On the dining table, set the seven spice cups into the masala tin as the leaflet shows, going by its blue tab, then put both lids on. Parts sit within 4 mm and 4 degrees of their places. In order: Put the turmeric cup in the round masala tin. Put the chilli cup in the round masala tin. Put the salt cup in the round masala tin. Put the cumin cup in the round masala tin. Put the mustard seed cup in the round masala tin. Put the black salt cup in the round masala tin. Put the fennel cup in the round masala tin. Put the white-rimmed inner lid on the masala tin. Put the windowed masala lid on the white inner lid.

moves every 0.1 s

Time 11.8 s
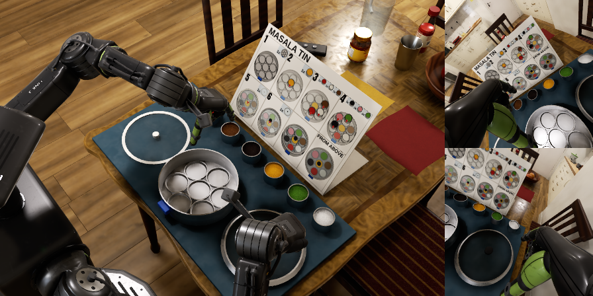C552 R533736375485598511581506558072t515488623i515605624m506543574r490540566l478538560e507736299 L500720440500600500423500436072t515512623i515395624m506456574r490460566l479461560e424692472

R504513533498498497500e510497518
R503511532498498497500e510495518
R502509530498499496500e509494517
R501509527497498495500e508493516
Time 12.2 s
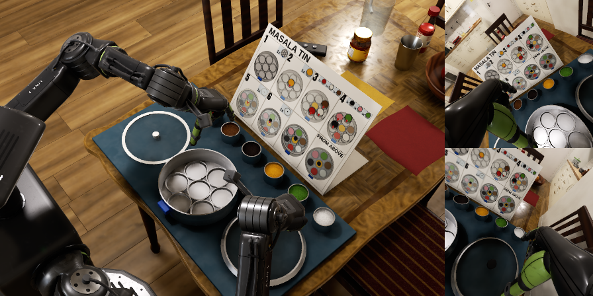C552 R535741388489599507580505560072t515488623i515605624m506543574r490540566l478538560e511734307 L500720440500600500423500436072t515512623i515395624m506456574r490460566l479461560e424692472

R500507525497498495500e507492514
R500507522498499495500e506493514
R500505519498499495500e505494512
R500504515498498496500e504493511
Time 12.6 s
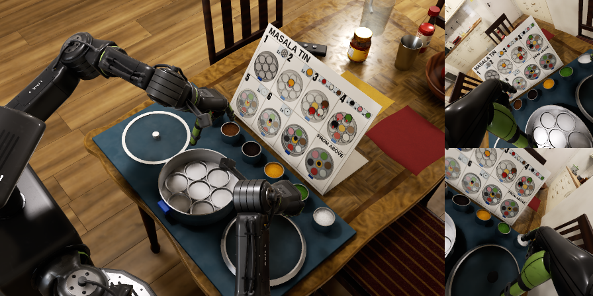C552 R536745398496600503578502562072t515488623i515605624m506543574r490540566l478538560e514731314 L500720440500600500423500436072t515512623i515395624m506456574r490460566l479461560e424692472

R499502512498498497500e503493508
R499502508498499497500e502495505
R499501506e501497503
R499500504500500499500
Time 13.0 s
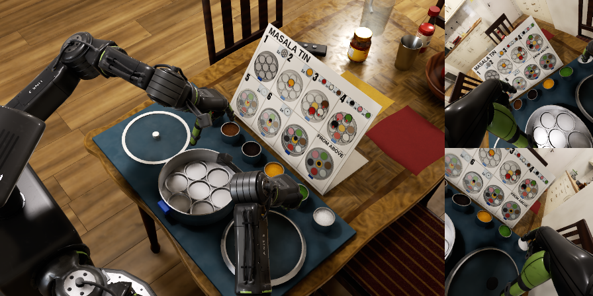C552 R537747402499600500577501563072t515488623i515605624m506543574r490540566l478538560e515728317 L500720440500600500423500436072t515512623i515395624m506456574r490460566l479461560e424692472

hold
R499499500
hold
hold
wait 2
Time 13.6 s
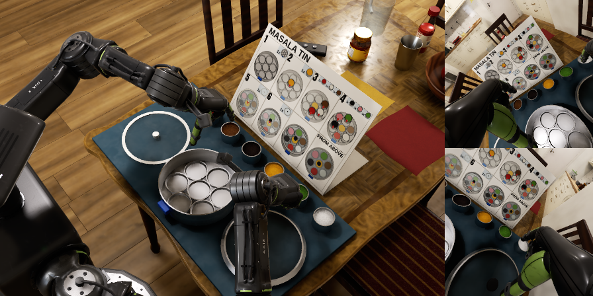C552 R537747402500600500577500563072t515488623i515605624m506543574r490540566l478538560e515728317 L500720440500600500423500436072t515512623i515395624m506456574r490460566l479461560e424692472

R498497500
hold
hold
R498499500
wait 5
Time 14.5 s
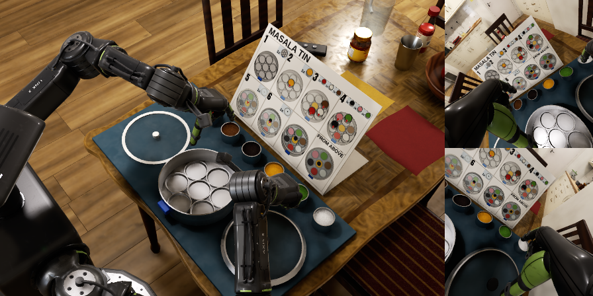C552 R537746402500600500577500563072t515488623i515605624m506543574r490540566l478538560e515728317 L500720440500600500423500436072t515512623i515395624m506456574r490460566l479461560e424692472

hold
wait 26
R499503510t500511502i500483502 L496506512t500489502i500517502
R501507521 L494514525
R502512533t500513501i500486501 L492522537t500487501i500514501
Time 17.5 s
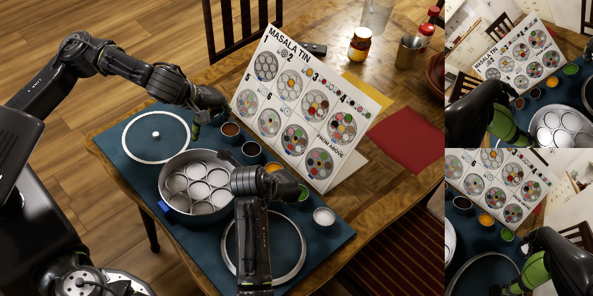C552 R537749408499600500577500563054t515498625i515590626m506543574r490540566l478538560e516729321 L499724447500600500423500436054t515502625i515410626m506456574r490460566l479461560e421694476

R503515539t500510500i500497500 L490526543t500490500i500503500
R503517541t500502500i500497500l500501499 L489527546t500498500i500503500
R503516541500500499500t500513500i501484499m500500497r500500498l501501498 L489527546t500487500i501516499m500500497r500500498l500500498
R502516542t500502500i500498500m500500499r499500500l501500500 L490527546t500498500i500502500m500501500r499500500l500501500
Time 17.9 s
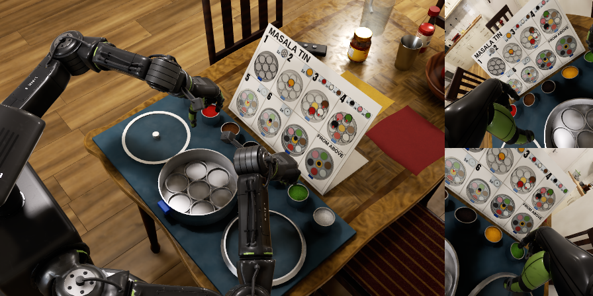C552 R539756426499600499577501563038t515508625i516579625m506544573r490540565l479539559e517733336 L495737467500600500423500436038t515492625i516421625m506456573r490460565l479461559e411703488

R503516542t501516499i501488499m500500498r500500498l500500499 L490528546t501484499i501512499m500500498r500500498l500500499e473517519
R503515540t500496499i500509500m500500502r500500501l500500501 L490528546t500504499i500491500m500500502r500500501l500500501
R502514537e495502533 L489527546
R502510529i499510500e495501526 L490526545i499490500
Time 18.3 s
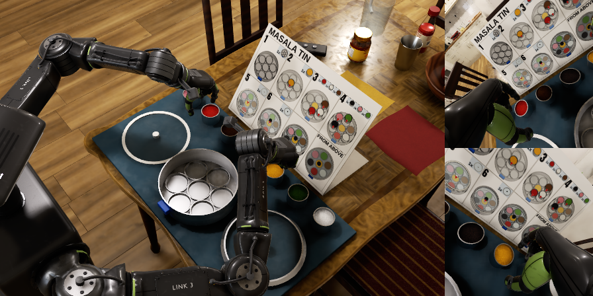C552 R541763441500600499577501564039t515509624i516584626m506543574r490540566l479539559e516735352 L491748485500600500423500436039t515491624i516416626m506456574r490460566l478461559e400711495

R501507520e496500518 L491525543
R501504510 L492520534
R500500503 L494513523
L497506511
